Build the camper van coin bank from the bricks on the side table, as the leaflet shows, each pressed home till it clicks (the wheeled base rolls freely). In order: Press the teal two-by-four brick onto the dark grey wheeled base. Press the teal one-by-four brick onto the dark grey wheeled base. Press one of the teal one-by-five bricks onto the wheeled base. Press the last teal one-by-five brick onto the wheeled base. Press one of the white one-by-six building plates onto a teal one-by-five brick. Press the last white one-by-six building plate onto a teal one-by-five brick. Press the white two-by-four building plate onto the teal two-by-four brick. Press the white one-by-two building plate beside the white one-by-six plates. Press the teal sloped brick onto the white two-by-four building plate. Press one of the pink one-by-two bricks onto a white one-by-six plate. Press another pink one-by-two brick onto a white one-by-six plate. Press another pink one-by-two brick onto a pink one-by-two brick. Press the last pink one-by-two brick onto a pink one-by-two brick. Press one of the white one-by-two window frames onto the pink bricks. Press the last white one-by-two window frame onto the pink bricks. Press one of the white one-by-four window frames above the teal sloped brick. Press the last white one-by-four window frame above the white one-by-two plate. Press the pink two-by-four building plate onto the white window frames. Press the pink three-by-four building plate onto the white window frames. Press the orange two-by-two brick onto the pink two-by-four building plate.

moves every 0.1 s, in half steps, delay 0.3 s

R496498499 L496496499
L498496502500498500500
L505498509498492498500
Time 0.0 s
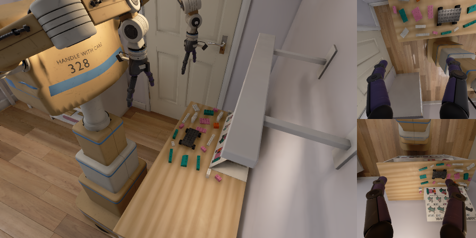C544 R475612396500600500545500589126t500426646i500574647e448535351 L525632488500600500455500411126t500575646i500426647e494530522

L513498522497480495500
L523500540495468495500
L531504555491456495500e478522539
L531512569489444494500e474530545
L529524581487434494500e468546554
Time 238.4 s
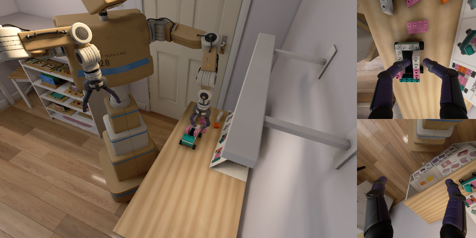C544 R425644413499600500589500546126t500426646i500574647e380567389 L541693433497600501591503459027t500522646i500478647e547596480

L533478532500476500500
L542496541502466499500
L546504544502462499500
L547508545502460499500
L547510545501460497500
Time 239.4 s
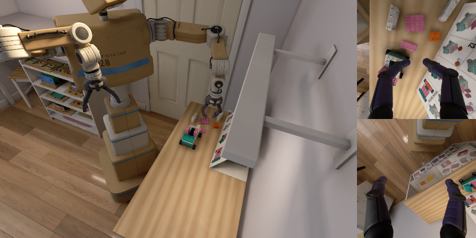C544 R425644413499600500589500546126t500426646i500574647e380567389 L559687449498600500600502503027t500522646i500479647e555594497

L545508542499460498500
L547508545501460497500
L545508546501462497500
L543508543502462499500
L546508544500460500500
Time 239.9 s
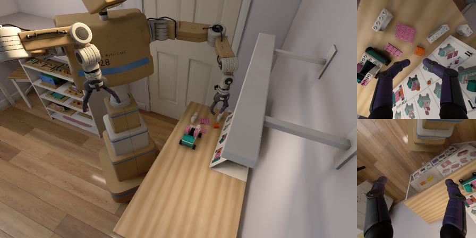C544 R425644413499600500589500546126t500426646i500574647e380567389 L572690460498600500592502539027t500522646i500479647e557596506

L547508545499460498500
L546508544501462497500
L546508544501460497500
L546508544501460497500
L544512545501462497500
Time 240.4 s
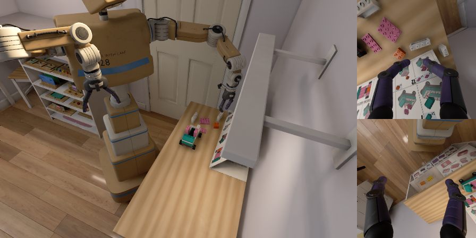C544 R425644413499600500589500546126t500426646i500574647e379567388 L585693472498600499573501569027t500522646i500479647e557599512

L541514539501464497500
L529514530501472497500
L517514520501482497500
hold
L499500503499498498500
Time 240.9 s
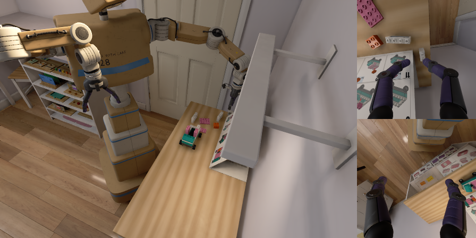C544 R425644413499600500589500546126t500426646i500574647e379567388 L597697483500600500544500590027t500522646i500479647e557603511

hold
hold
hold
hold
L494494501
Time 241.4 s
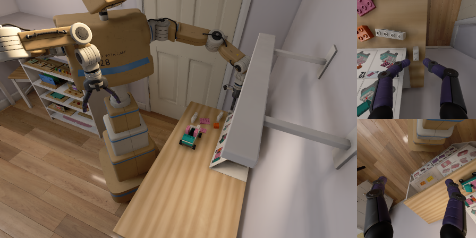C544 R425644413499600500589500546126t500426646i500574647e379567388 L600699486500600500537500593027t500522646i500479647e557605510

hold
hold
L496496500
hold
hold
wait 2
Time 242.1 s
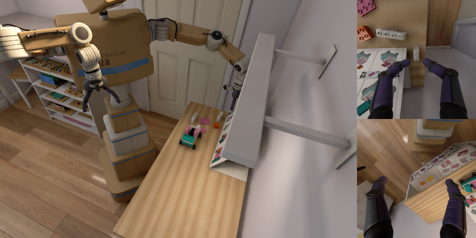C544 R425644413499600500589500546126t500426646i500574647e379567388 L600699485501600500537500593027t500522646i500479647e557605510

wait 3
L495504503t500498499i500503499
L493514504501500502500t500494498i500509497
L493526504t500498500i500504499
L494534501t500494498i500510497
L494532501t500502502i500496502
L496520502t500502501
L496506502
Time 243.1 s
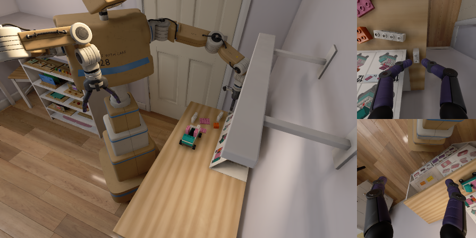C544 R425644413499600500589500546126t500426646i500574647e379567388 L600703486500600500537500593017t500518645i500484645e556607508

hold
hold
Lt500495500i500505500
hold
Li500505500
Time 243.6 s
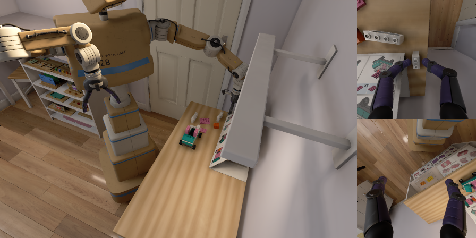C544 R425644413499600500589500546126t500426646i500574647e379567388 L599708486500600500537500593023t500520646i500481647e555611506

Lt500495500i500505500
Lt500495500i500505500
Lt500496498i500508497
Lt500488494i500521490
Lt500480489i500532481
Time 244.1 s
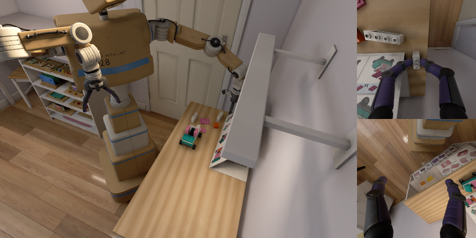C544 R425644413499600500589500546126t500426646i500574647e379567388 L600708486500600500537500593013t500515646i500485647e555611506

Lt500478488i500532480
L494484501t500478488i500533481
L494470501t500478489i500532482
L493450499500504500500
L487436498500508500500
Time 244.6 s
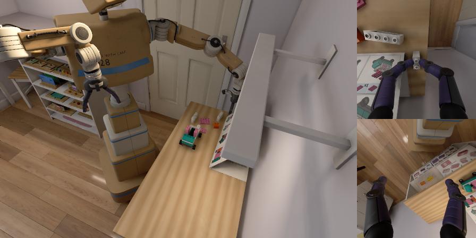C544 R425644413499600500589500546126t500426646i500574647e379567388 L599708486500600500537500593009t500513645i500487646e555611506

L476432490500518500500e509450525
L466436482500528500500e504456525
L454446473500534500500e503470519
L445460468501538502500e502480508
L440472464501540502500e502486499
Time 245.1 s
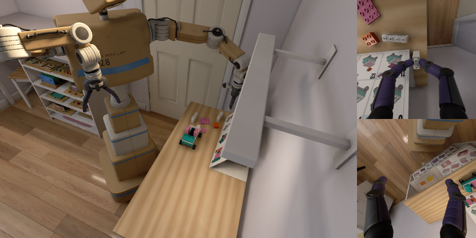C544 R425644413499600500589501546126t500426646i500574647e379567388 L597694484500600500546500589009t500513645i500487646e557602513

L439480462501538502500e500490491
L435484460500540500500e499490489
L436486461498538501500
L436488461499538503500
L436486461501540502500
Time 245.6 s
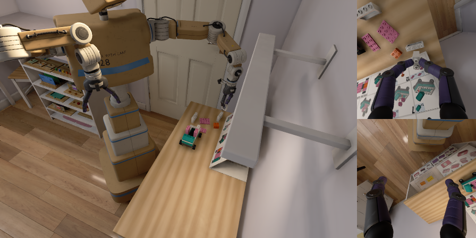C544 R425644413499600500589500546126t500426646i500574647e379567388 L583686474500600500573499568009t500513645i500487646e558596517

L436486461500540500500
L438486460500538500500
L436488461501538502500
L435488460501540502500
L438488460499540503500e493484456
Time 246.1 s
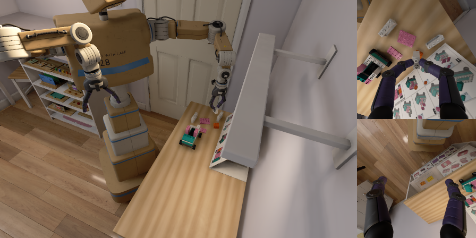C544 R425644413499600500589500546126t500426646i500574647e380567388 L567684464501600500593499538009t500513645i500487646e557594513

L438486460498538501500e489474454
L436486461500538500500e487476450
L437486463500538500500
L438486460500538500500
L436490461501538502500
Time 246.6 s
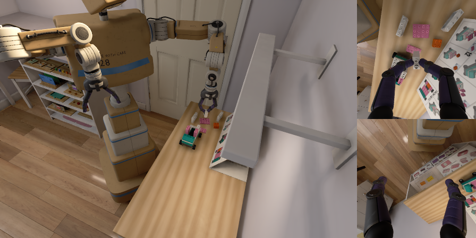C544 R425644413499600500589501546126t500426646i500574647e380567389 L551681453501600500600499502009t500513645i500487646e556590503

L436494461501536502500
L442496463498534501500
L456502473498526501500
L476508488500514500500
L486506496500506500500
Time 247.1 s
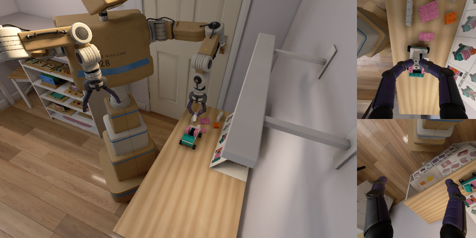C544 R425644413499600500589501546126t500426646i500574647e380567389 L534680442500600501595500468009t500513645i500487646e551587489

hold
hold
hold
hold
hold
L501498502
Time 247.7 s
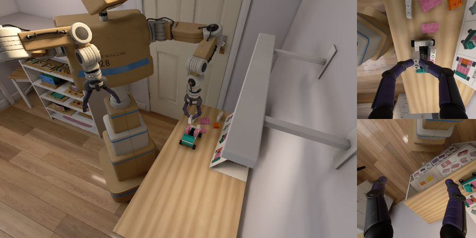C544 R425644413499600500589500546126t500426646i500574647e380567389 L530681439500600500591500459009t500513645i500487646e549588483

hold
hold
L498496501
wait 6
L496504502501500502500
L498512501
L499522503501500502500
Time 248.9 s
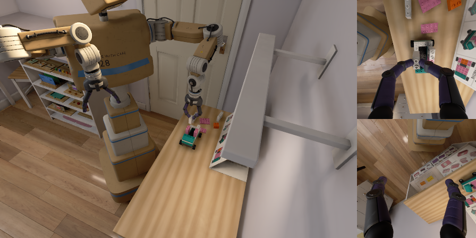C544 R425644413499600500589500546126t500426646i500574647e380567389 L530681439500600500591500459009t500513645i500487646e549588484

L496528502
L496532502
L496530500
L497526499
L497518499
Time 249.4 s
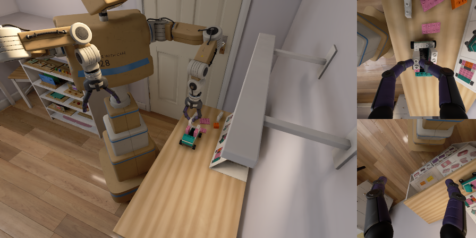C544 R425644413499600500589500546126t500426646i500574647e380567389 L530687439499600501591502459009t500513645i500487646e549591483

L496512500
L496508500
L498506501
L498502501
hold
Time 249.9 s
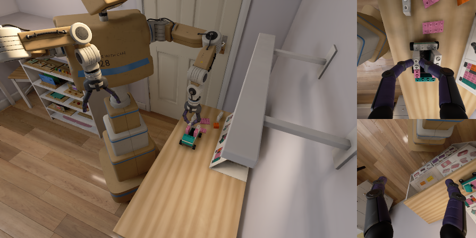C544 R425644413499600500589500546126t500426646i500574647e380567389 L530693439498600501591502459009t500513645i500487646e548595481

hold
hold
hold
hold
L497504504
